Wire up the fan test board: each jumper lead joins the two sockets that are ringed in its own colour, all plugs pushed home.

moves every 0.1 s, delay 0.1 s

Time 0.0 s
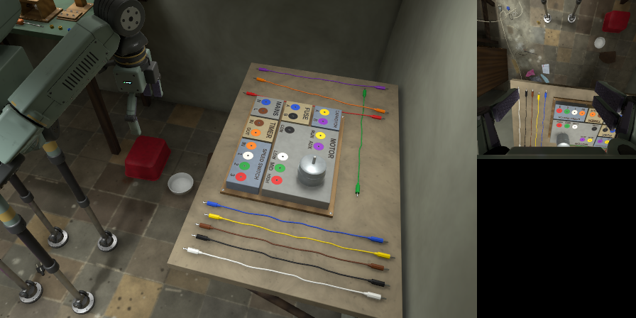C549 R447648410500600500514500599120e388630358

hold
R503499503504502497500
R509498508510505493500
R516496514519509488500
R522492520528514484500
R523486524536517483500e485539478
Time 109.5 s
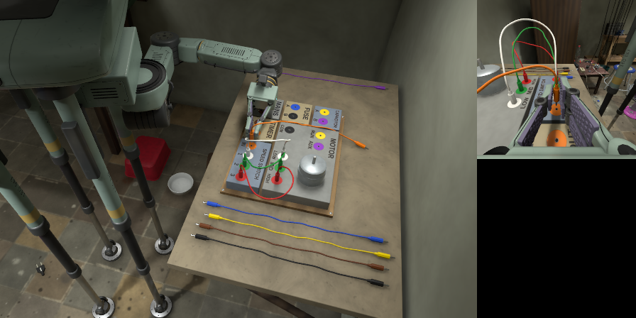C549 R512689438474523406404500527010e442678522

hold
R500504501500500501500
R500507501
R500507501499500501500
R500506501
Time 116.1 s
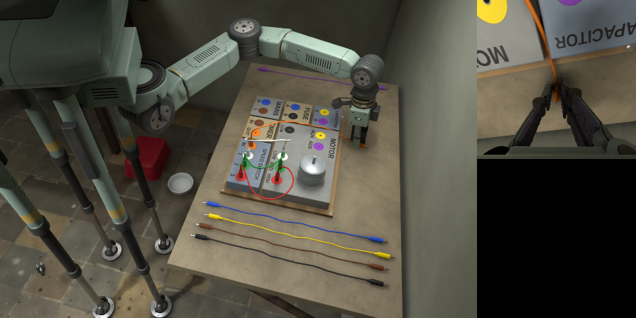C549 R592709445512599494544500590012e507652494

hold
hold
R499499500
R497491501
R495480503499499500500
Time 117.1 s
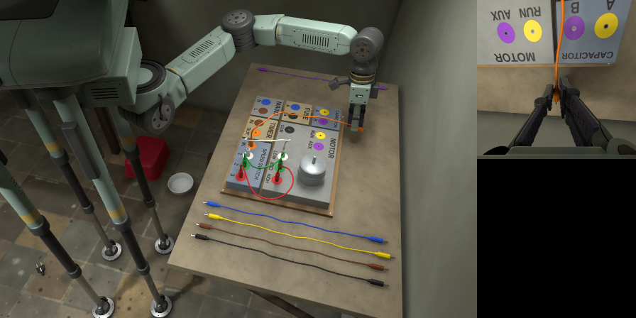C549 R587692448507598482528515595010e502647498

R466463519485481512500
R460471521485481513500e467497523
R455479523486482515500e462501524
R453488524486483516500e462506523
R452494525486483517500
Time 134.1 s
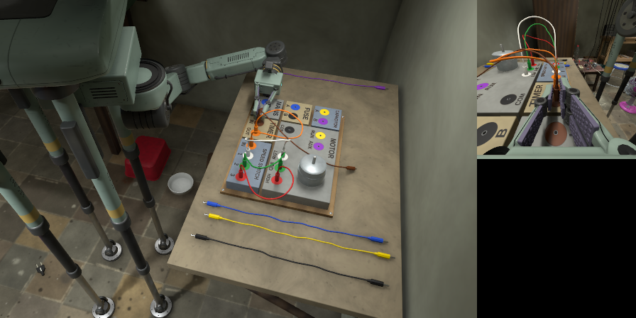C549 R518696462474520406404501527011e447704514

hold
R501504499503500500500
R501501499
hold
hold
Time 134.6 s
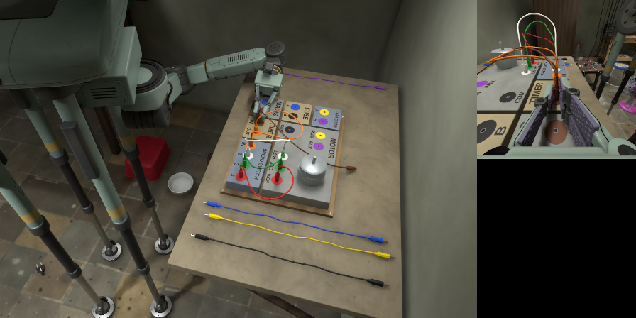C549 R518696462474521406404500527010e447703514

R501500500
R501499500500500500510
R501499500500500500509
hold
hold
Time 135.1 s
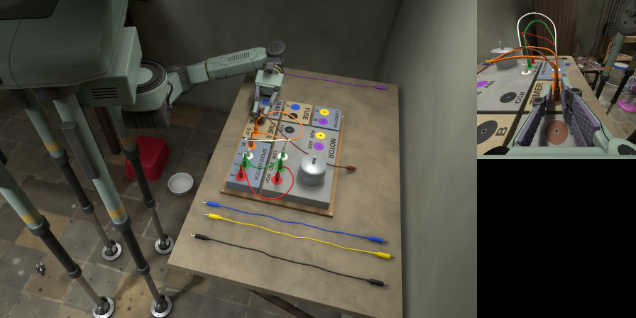C549 R519696462473522406404500527019e447703514

R500498501
R502492507
R504483513501500499500e505485507
R506467512503500497500e509473511
R508453505505501494500e516466511
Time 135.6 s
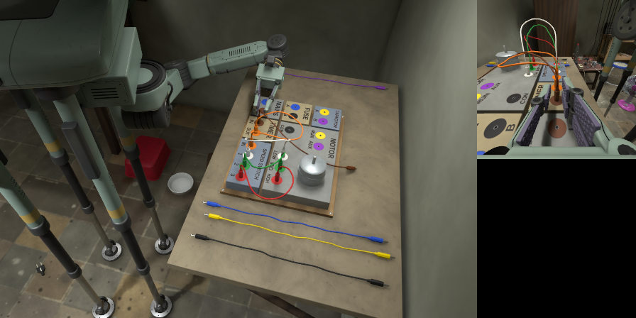C549 R520688467474524407404501527020e449696517

R512444496508503492500e522458510
R517442487511504490500e530450508
R527449477512504489500e540450502
R537462469512504490500e546452495
R545477463513505490500
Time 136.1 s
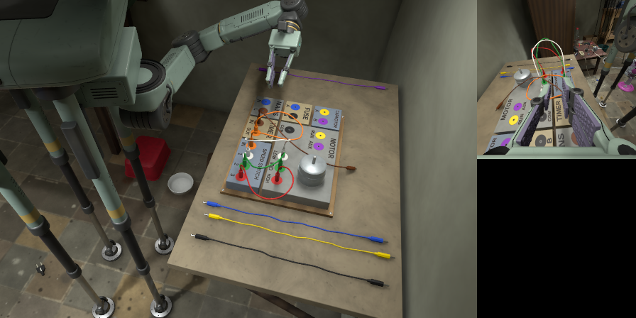C549 R532661458474547416407512535020e467671519

R549489460514505490500
R551496459514505490500
R551499460515505490500
R549500461516506490500e548464463
R550502459516507489500e547465457
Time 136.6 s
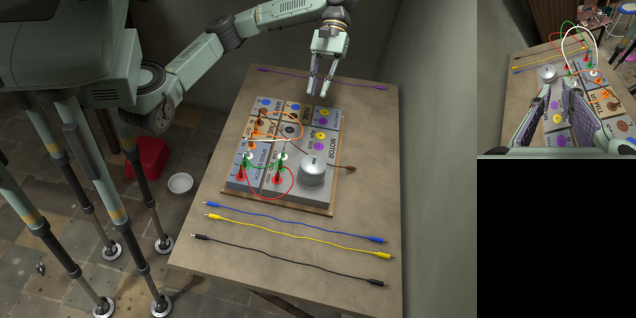C549 R556657439476570433414516548020e491655508

R548510461516508490500e543472453
R544521465517509490500
R535536471518510490500
R524548479517511491500
R514558488517512491500
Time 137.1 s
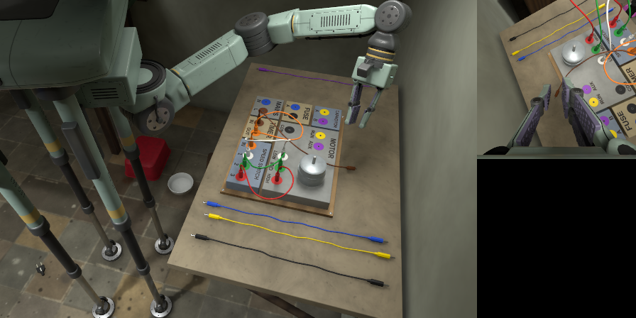C549 R578667420480590462428512568020e513642483

R506560495517512492500
R501556498515512494500
R500548498511510496500
R500537500506505498500
R500525501
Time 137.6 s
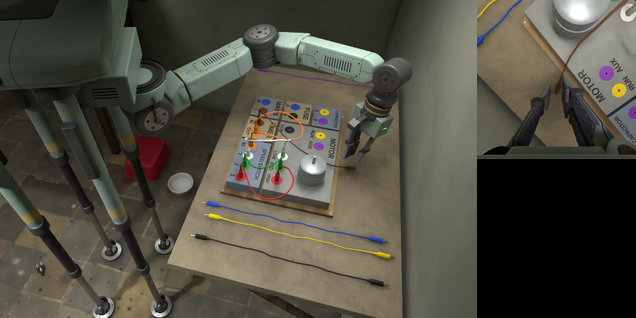C549 R581696417485598490444500583020e518648478

R500513501
hold
R500500500
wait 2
R500502501501500499500
R499504501501501498500
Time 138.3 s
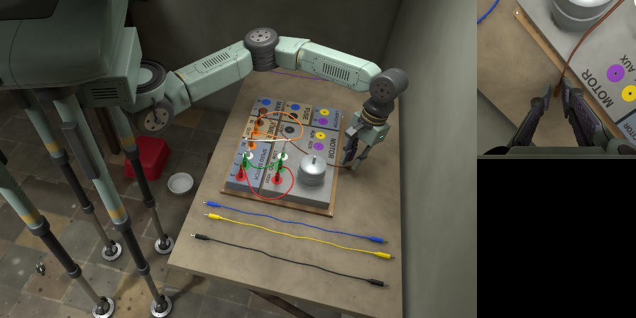C549 R581701417486599490444500583020e519651478

R499506501501501497500
R499506502501500497500
R499505501501500498500
R500505500
R501506500
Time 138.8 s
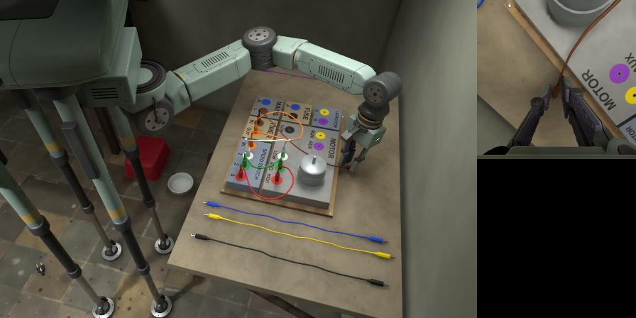C549 R580703418490599493445501583020e517651480

R500506500
R500505499
R502503497
R503502496
R502501497
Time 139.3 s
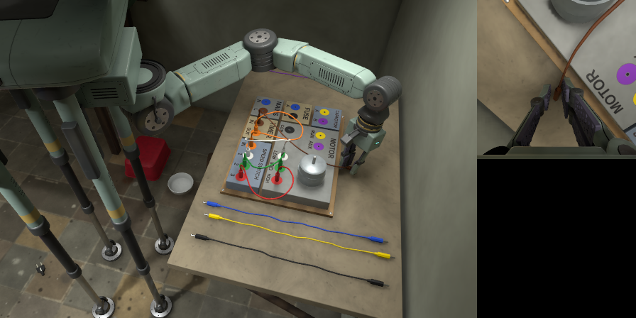C549 R581706417490599493445501583020e518653480

R501501498
R501501499
R501502499
R500503500
hold
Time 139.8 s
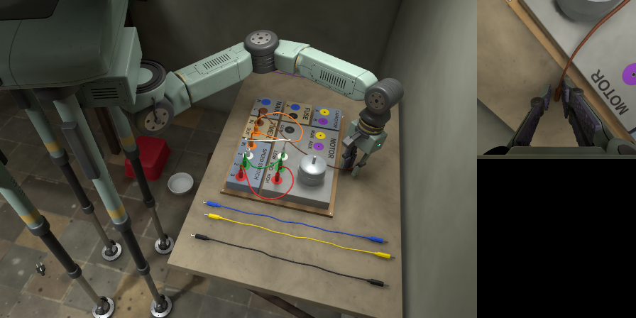C549 R581707416490599493445501583020e519653479

hold
R500500500
hold
hold
R500500500501500500480
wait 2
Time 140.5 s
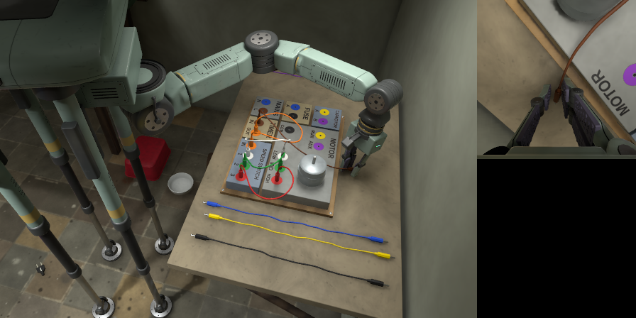C549 R581707416490599493445500583017e519653479

hold
hold
hold
hold
hold
R498491502
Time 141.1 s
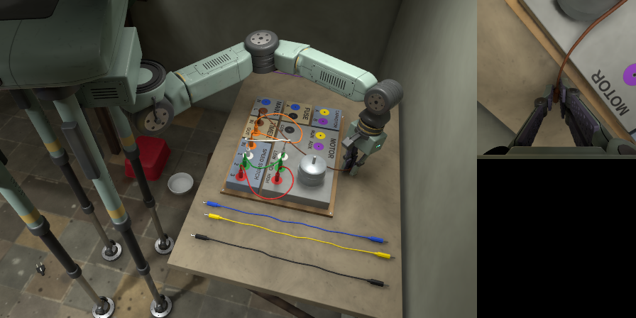C549 R581707416490599493445500583010e519653479

R495480505499499500500
R492468510494498501500
R490458514489497503500
R485453521487496504500
R479454525487495504500
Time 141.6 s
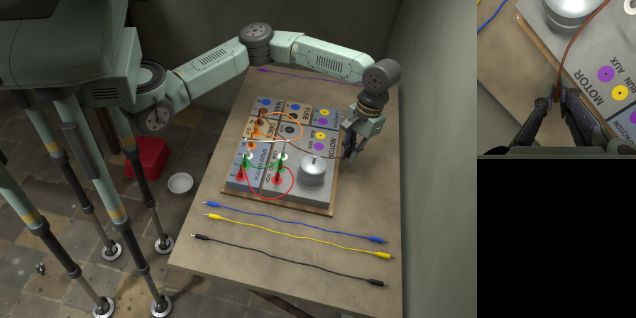C549 R577691421488598482441508581010e512648487

R473459531488493505500
R469466537489491506500
R465475542488490507500
R463485543487490507500e456512537
R461492546486489508500e451516536
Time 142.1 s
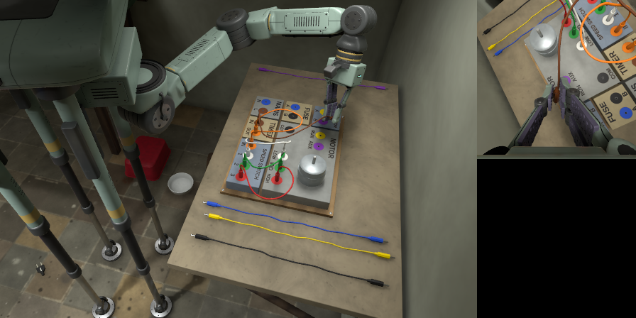C549 R563674438485591462430518569010e498649502

R461497546486488509500e446509532
R461499546486488510500e446510527
R462500545485488510500e448518522
R462500545485488511500e452522517
R461501545485488512500e453522513
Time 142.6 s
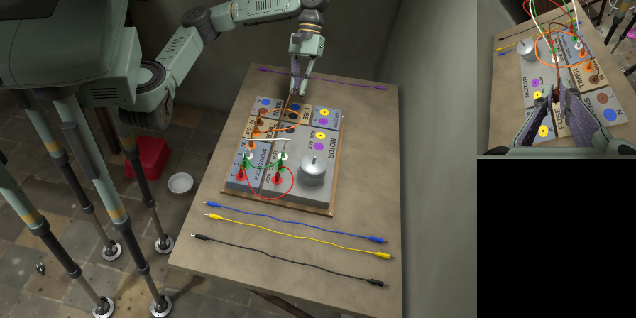C549 R543671462484575436414522547010e469656518

R460501544485488512500e454522510
R461504539485488513500e457520506
R469512517485489515500e464525502
R481520494486491515500e475527500
R493530484490494511500
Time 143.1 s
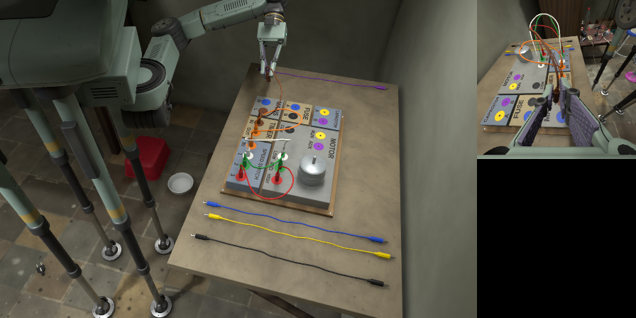C549 R523673482487551415403510520010e445668523

R501535485493496507500
R503529490
R502522494
R500511498
R500505499
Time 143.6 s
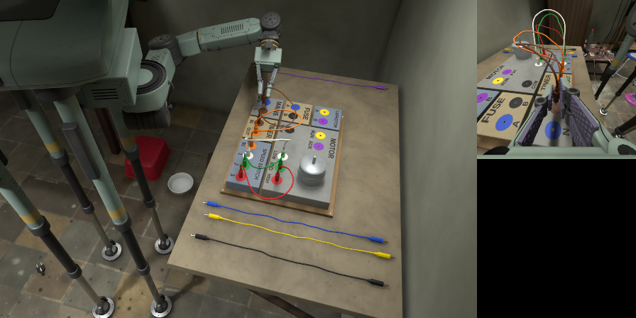C549 R522688475488539409401500514010e441681522

R500501500
hold
hold
hold
R500502500498500504500
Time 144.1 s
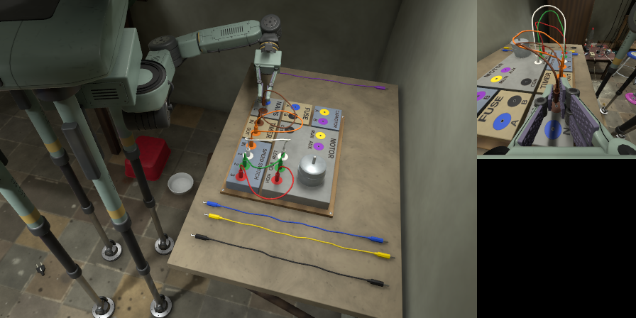C549 R522689475488539409401500514010e441681522

R501504501497499506500
R501505501498499504500
R500505500
R500505500500500501500
R500505500e500498500
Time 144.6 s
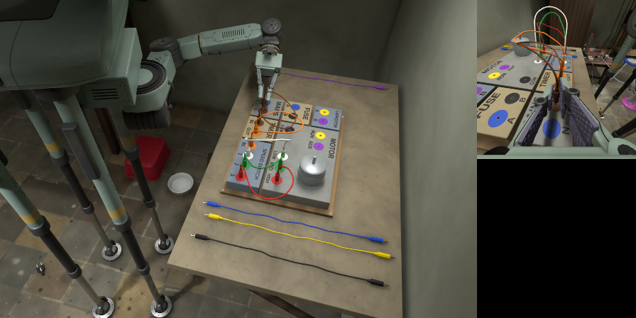C549 R522691475486536408401495513010e441682521

R500506500
R500507500
R500508500
R500509500
R500510500
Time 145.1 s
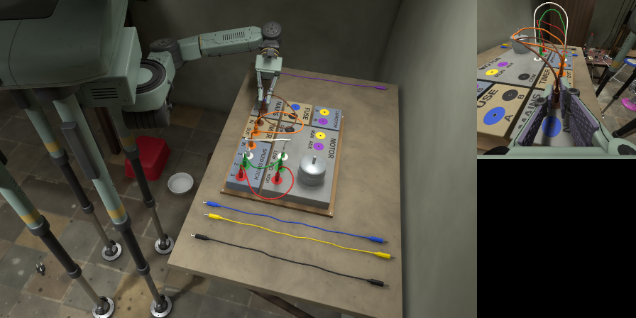C549 R522694475486535407401494513010e441683521

R500510500
R500508500
R500506500
R500504500
R500501500
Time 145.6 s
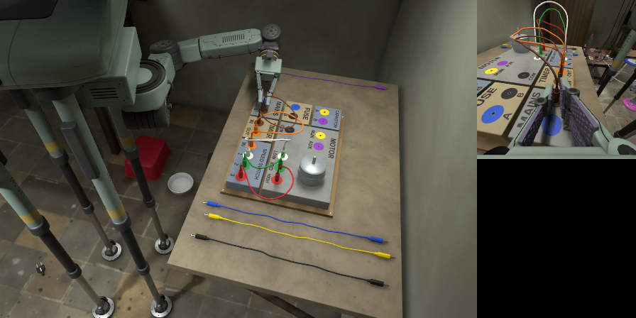C549 R522695475486534407401495513010e441685521

R500500500
hold
hold
R500499501
R500499501500500500510
R500499501500500500509
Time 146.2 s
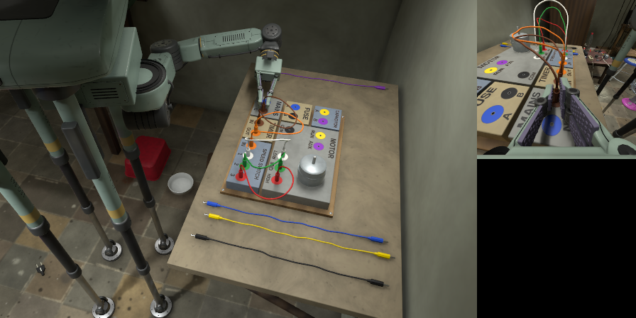C549 R522695475486536408401494513011e441684521

hold
hold
R500498501
R501492506
R502484511501500501500
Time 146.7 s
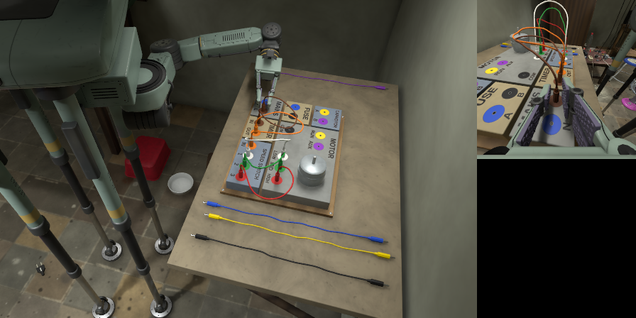C549 R522694476486536408401494513019e441684521

R501471510505498505500
R499459505511496510500e502453506
R497452496516494515500
R496449487519491518500
R492452476520489518500e494430494
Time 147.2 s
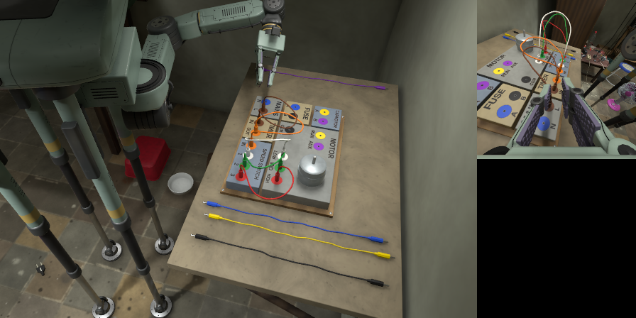C549 R522674478485550415403475503019e442665523

R488459467519489516500e491432488
R485470457519489515500e489437484
R482482450518489514500e492454485
R480491446517489512500e500479492
R480497445516490511500e511497499
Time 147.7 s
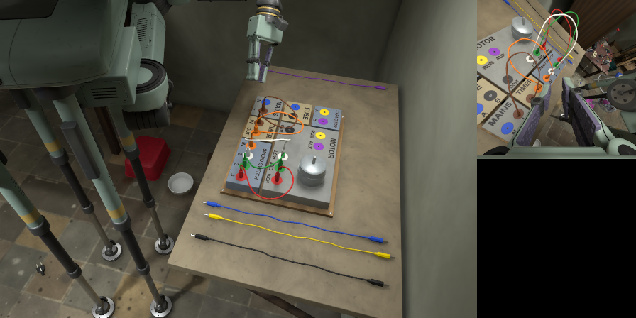C549 R514657456483574435417454470019e438631517

R480499444515490509500e522503501
R479499442515490508500e531501500
R478499441514490507500e541500497
R479499443513490505500e549497492
R478499441512491504500e558494485
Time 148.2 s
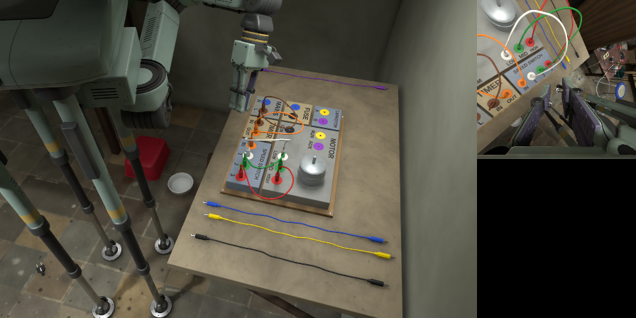C549 R502657425481588456432456441019e451628515

R479499440511492503500e565490476
R479499440510492503500e569489467
R478499440509492502500e570488456
R478501440508493502500e568489446
R479504440508494502500e565491436
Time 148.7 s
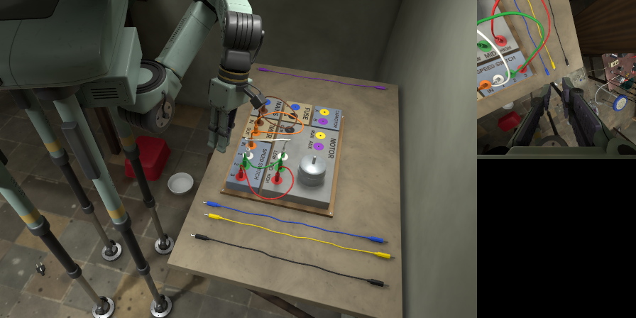C549 R489657389482595474446469422019e493620492

R481514445508494502500e558497432
R482526449509492501500e554506428
R487540462511490501500e547520435
R492552475512489501500e542535443
R497558487512489500500e536546454
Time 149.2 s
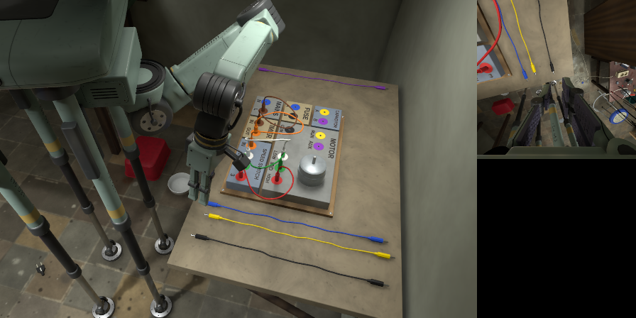C549 R481674366483598492460485410019e520626456

R499559495512489500500e524537466
R500555498509490500500e512522479
R500546499506492499500e506512487
R500534499503496499500
R500524500501499500500
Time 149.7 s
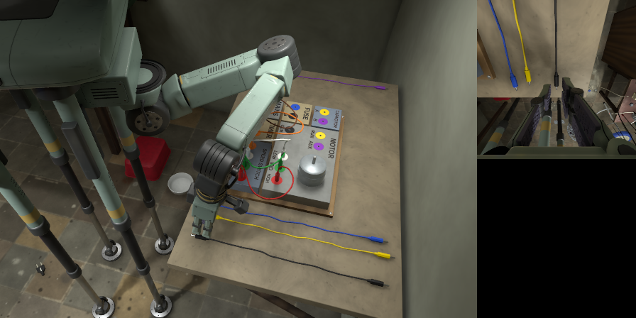C549 R480699365484599505474500403019e527637445

R500512500
hold
hold
hold
R501506500
R501512500500499500500
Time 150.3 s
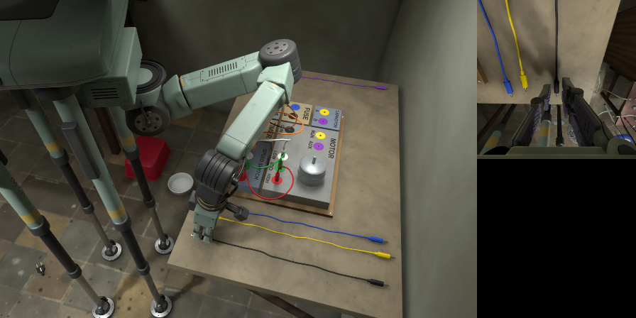C549 R480704365483598505474500403019e528639444

R500513499
R500511499
R500508500
R500504500499500500480
hold
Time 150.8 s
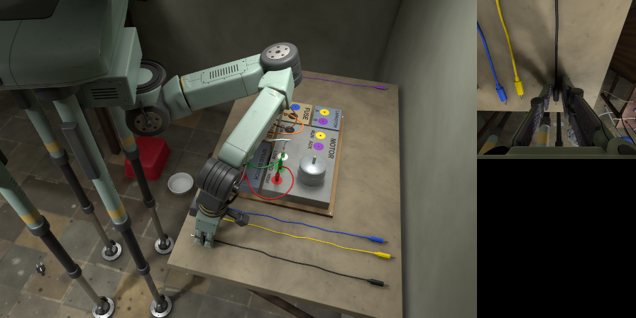C549 R480709364483598505475500403019e528641444

hold
hold
R500501501
hold
R500499501
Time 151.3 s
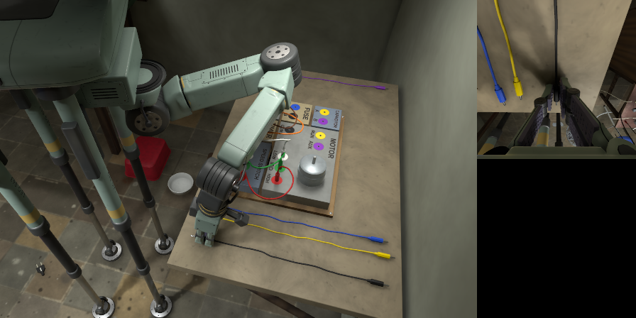C549 R480710364483599504475499403011e528642444

R501490501
R502478500499501500500
R506464498493507500500
R513454497488512499500
R524451495486515499500e497508526
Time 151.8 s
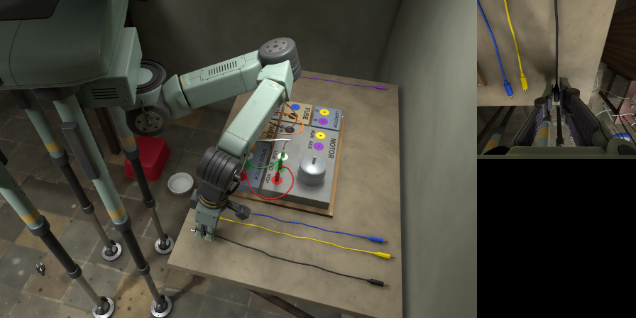C549 R482701364484599500471495404011e527639448

R534451492485516499500
R540453490485515499500
R543454489486514498500
R544455488487514497500
R545455488488513497500
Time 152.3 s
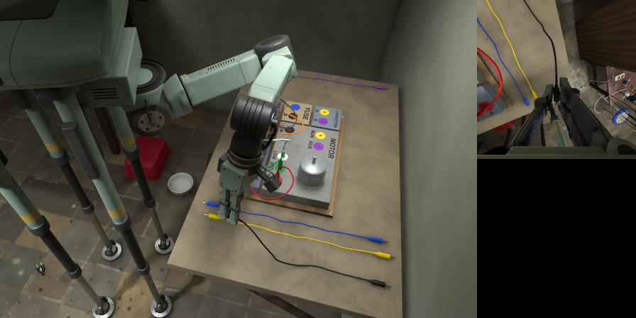C549 R499674360483596478446472420011e526644458

R545455488489512498500
R544454488490511498500
R544455487491510497500
R545454487491509497500e503490476
R544456487491509497500
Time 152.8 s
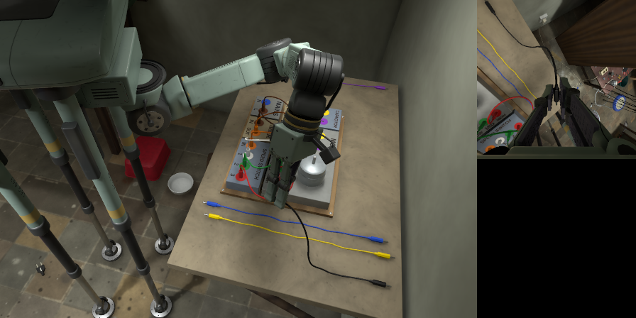C549 R526647353479590463428460443011e527641449

R544456488490509497500
R544455489489509496500
R543455492488509495500
R544457500488509494500
R545459511487509494500
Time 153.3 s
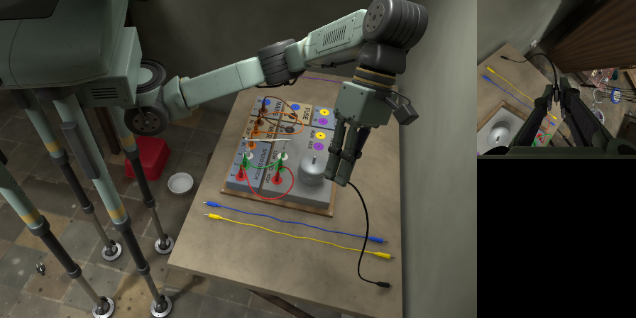C549 R547625348476584451419455463011e526633437

R543464525486508493500
R538472538486508492500
R533479550485508492500
R526487556485508492500
R521494561486507492500
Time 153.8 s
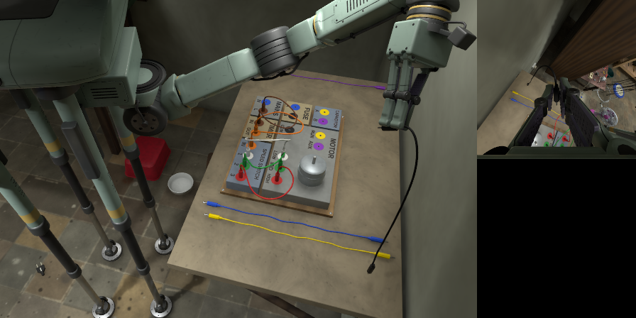C549 R568607364476572435409460489011e522624434

R516498562487506493500
R514500564488506494500
R513500560489506494500e491494528
R508502545492504496500e490489524
R504503532495502497500e493493518
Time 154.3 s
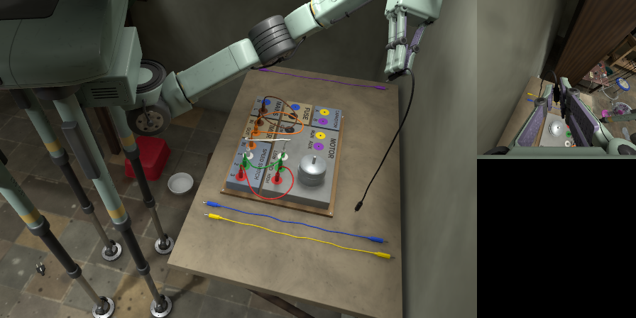C549 R578606397476557421404472509011e521627453

R502504524497502498500e494496512
R502504522497502498500e494494510
R502505523497502499500e493491509
R499513531496502498500e489500529
R492526542494503497500e483517555
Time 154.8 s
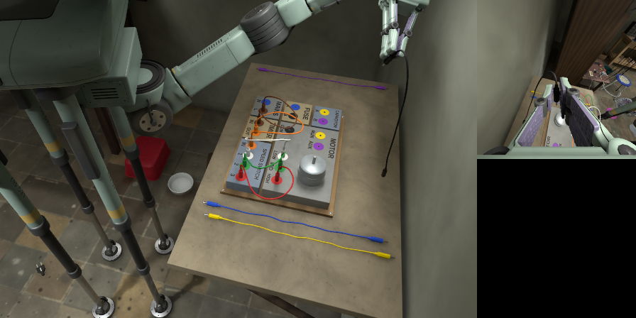C549 R579608412475552418404477514011e517623460

R484540544493503498500e478533568
R476547536492503498500e471540569
R470551528492503498500
R469551525493503498500
R469552524494503499500
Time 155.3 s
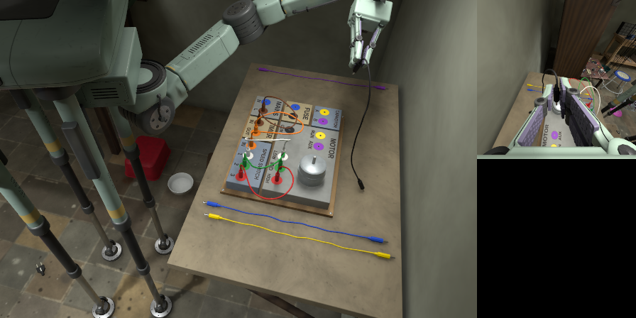C549 R570629432474542413404484521011e503640494

R469553524494504499500e468544533
R469553524493503498500e467546528
R469554524493502498500
R471555522493501497500e463549519
R473557521492500495500e464550513
